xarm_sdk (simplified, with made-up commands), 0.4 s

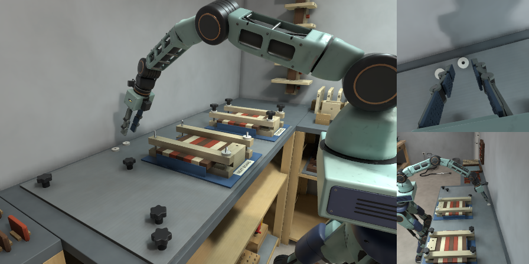R 800 -186 86, 47 -7 -88, -15 -99 0, 39. Base. Camera 147 590 401, 38 -87 -32, -92 -40 0
arm.set_servo_cartesian([799.8, -186.1, 85.8, 179.8, -28.4, -8.6])
arm.set_gripper_position(240)
base.move(0.0, 0.0, 0.0)

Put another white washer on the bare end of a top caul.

arm.set_servo_cartesian([810.8, -185.9, 75.8, 180.2, -30.1, -8.8])
base.move(0.0, -0.1, 0.0)
